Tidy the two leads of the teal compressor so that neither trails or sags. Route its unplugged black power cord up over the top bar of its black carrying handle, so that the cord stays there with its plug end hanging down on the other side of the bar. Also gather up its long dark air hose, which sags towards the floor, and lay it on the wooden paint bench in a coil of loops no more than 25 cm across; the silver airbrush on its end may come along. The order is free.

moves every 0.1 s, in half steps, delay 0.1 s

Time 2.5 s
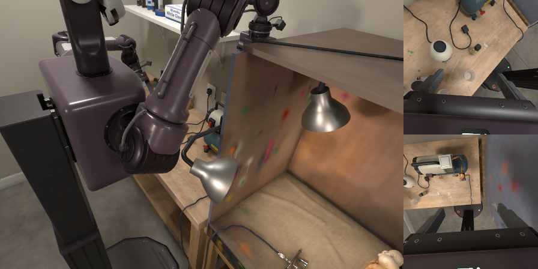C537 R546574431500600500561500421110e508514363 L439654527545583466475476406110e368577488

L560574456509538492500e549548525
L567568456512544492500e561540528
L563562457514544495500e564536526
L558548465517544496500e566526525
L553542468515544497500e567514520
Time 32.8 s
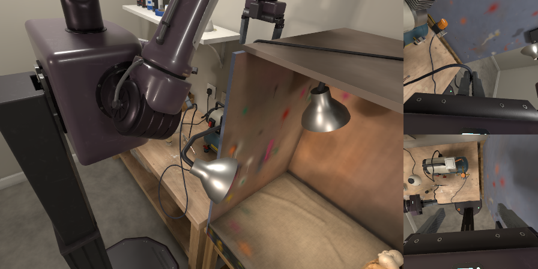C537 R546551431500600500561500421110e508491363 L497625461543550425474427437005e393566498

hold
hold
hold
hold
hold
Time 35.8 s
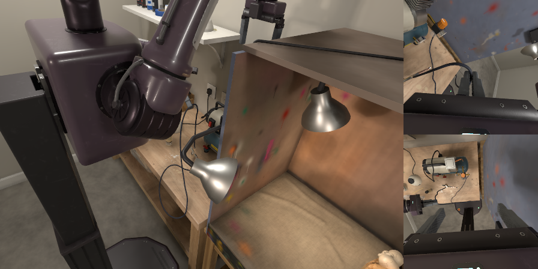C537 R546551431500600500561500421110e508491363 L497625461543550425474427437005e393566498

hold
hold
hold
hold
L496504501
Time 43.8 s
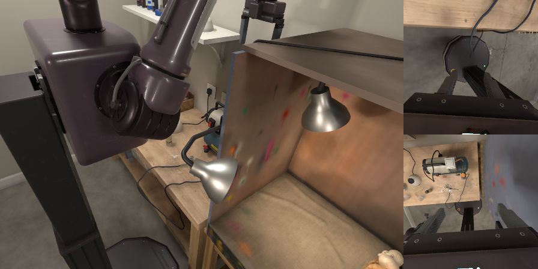C537 R546551431500600500561500421110e508491363 L430693449522593470553462424062e372569489

L590478518514482517517e559536522
L596492516511488512500e574548522
L594500513508490509505e582550517
L596500512508490509500e587546513
L596498512510492508506e597544506
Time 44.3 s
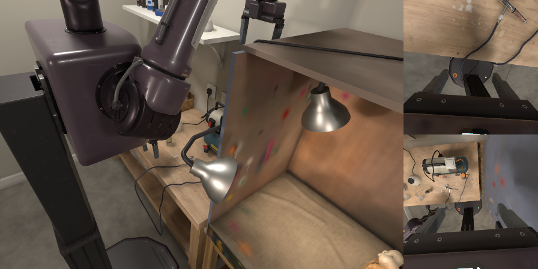C537 R546551431500600500561500421110e508491363 L457689455512598484569480430091e392580494

L594500510511492509500e600538501
L596500512511490509505e603534495
L596498512508490509500e604528489
L594498513508492509505e604522482
L591498513510492508500e604516475
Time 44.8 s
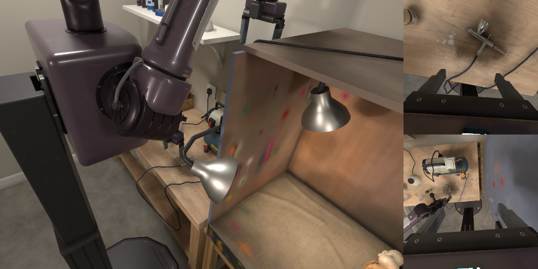C537 R547551431500600500561500421110e508491363 L481689459505600493575491435107e414587494

L586498509510492508503
L568498507509494506500
L547498504507496503500
L521498502
hold
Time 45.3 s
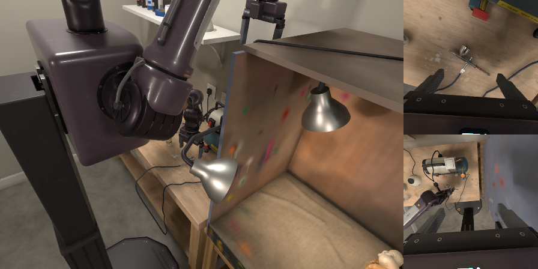C537 R547551431500600500561500421110e508491363 L500689462500600500579500439110e437590487

L499498498500500500500
hold
hold
hold
L499522491500512500495
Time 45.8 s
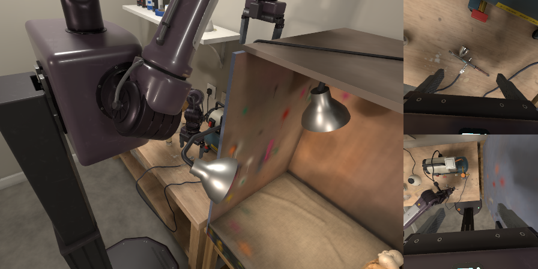C537 R546551431500600500561500421110e508491363 L500689462500600500579500439110e437590487

L497544485502524499493
L495554486502524499500
L497556492500516500500
L497556495
L498554497
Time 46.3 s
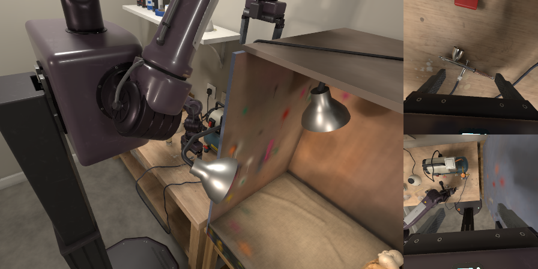C537 R546551431500600500561500421110e508491363 L500702460499600500568500427103e439595483

L499548498
L499540498502504499500e516512481
L499522498502520499500e515500490
L499504498499542498500e516490499
L499498498500568500500
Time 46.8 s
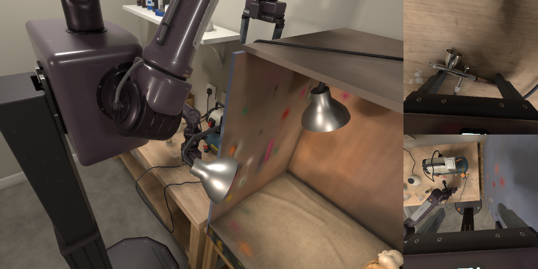C537 R546551431500600500561500421110e508491363 L500713460500600500555500417103e443598478

L499498498500588500500
L499498498500594500500
L497498499500596500500e527472501
L493498500500598500500
L489496502502598499500
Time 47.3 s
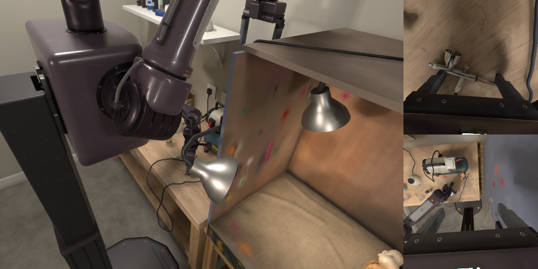C537 R547551431500600500561500421110e508491363 L499713460500600500470500405103e449591479

L485498503502596499500
L483498504500596500500e509484503
L483498504501596502500e498494504
L485498503501596502500e493500505
L489498502500598500500e495500503
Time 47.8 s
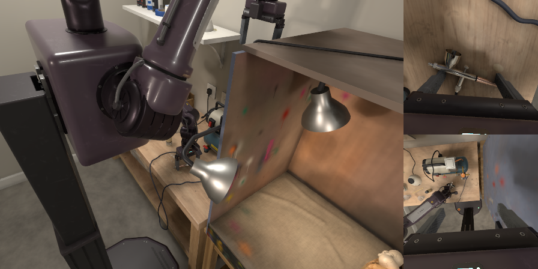C537 R546551431500600500561500421110e507491363 L495713461500600500406500466103e449587481

L492498503500598500500e497500502
L496498501502596499500e502498499
L498498497502596499500e502500499
L501498497500598500500e501502497
L500498500500598500500e505502497
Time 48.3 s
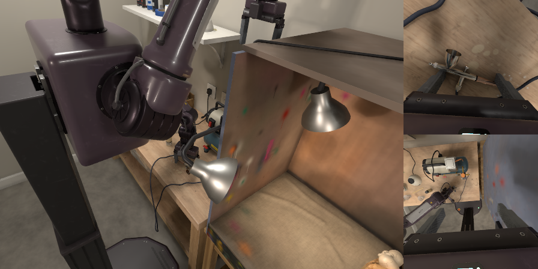C537 R546551431500600500561500421110e508491363 L494713462500600500416500555103e448587482

L500498500500598500500e501502497
L499498498500598500500e501504497
L497500499502596499500e503500498
L499498498502598499500e503500498
L501498497500598500500e505500497
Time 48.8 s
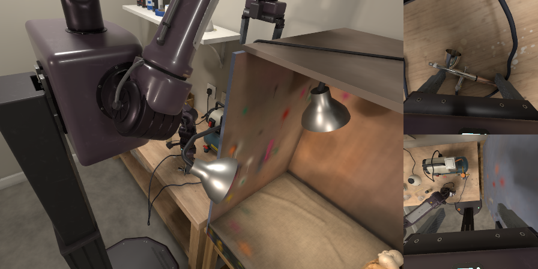C537 R546551431500600500561500421110e508491363 L494712462500600500494500600103e449587482

L499498498500596500500e503502498
L499498498500596500500e503502498
L497498499500598500500e501504497
L500498500500598500500e502502496
L499500498500598500500e507498495
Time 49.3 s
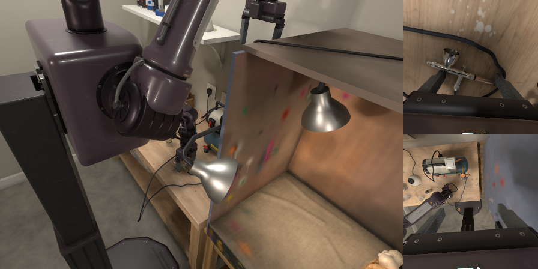C537 R546551431500600500561500421110e508491363 L494712462500600500576500565103e449587482

L501498497500598500500
L499498498500596500500
L499498498502596499500
L499498498500594500500
L501498497500576500500e535476481
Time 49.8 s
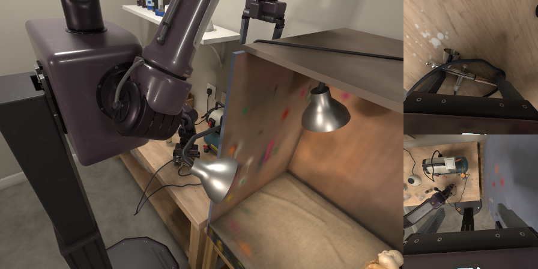C537 R547551431500600500561500421110e508491363 L494713462500600500598500478103e455581480

L501498497500554500500e542470473
L498498497500528500500
hold
L497498499
hold
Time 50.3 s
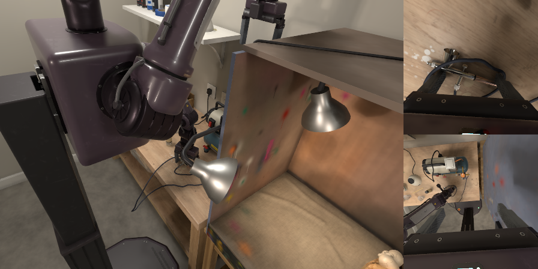C537 R547551431500600500561500421110e508491363 L495712461500600500589500455103e461577477

hold
hold
L497498499
hold
L497498499
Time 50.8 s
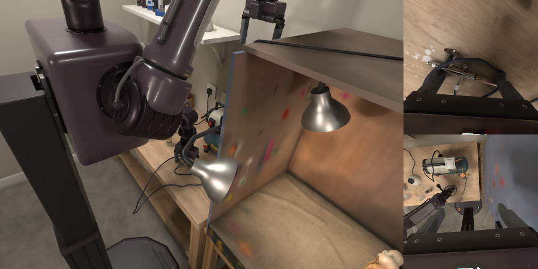C537 R547551431500600500561500421110e508491363 L494712462500600500589500455103e461577477

hold
hold
hold
L498498501500494500485
L498496501500486500500
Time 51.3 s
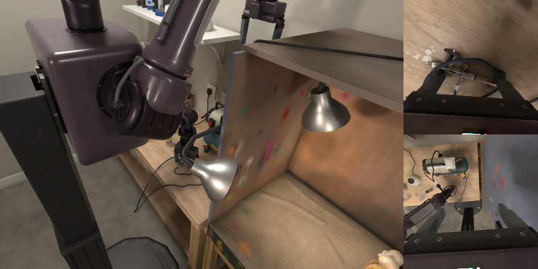C537 R547551431500600500561500421110e508491363 L494712462500600500590500457103e460577477

L497492499500482500500
L498486497500482500500
L499466498500486500500
L499446498500490500500
L499432498500492500500e483458529
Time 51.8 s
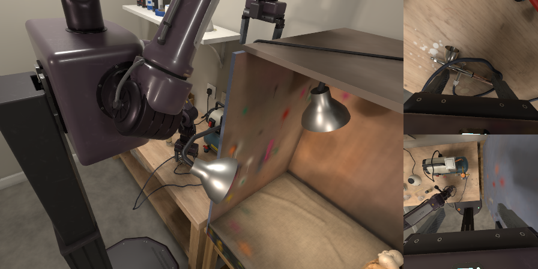C537 R547551431500600500561500421110e508491363 L494707462500600500595500469088e459575480

L499428498500488500500e476462531
L500438500500474500500e475472524
L499456498500456500500e476490519
L499478498500430500500e466524518
L499494498501410502500e466540514
